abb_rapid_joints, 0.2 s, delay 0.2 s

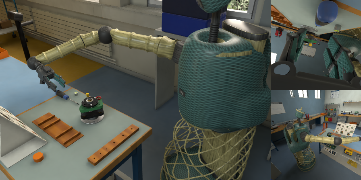R joints 102 46 57 55 -9 -108 64, 807 -392 77, -48 79 -37, -85 -52 -1, 52. Torso joints 510. Base. Camera 791 950 805, -28 -80 -53, -94 35 -3
MoveAbsJ [101.5,46.0,57.4,55.3,-8.7,-108.3,64.4], vmax, fine, tool0;
g_MoveTo 52.0;
Set_torso [509.7];
Set_base [0.0,0.0,0.0];

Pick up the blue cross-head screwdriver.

MoveAbsJ [100.1,46.5,58.6,56.9,-9.8,-106.6,64.2], vmax, fine, tool0;
Set_torso [510.9];
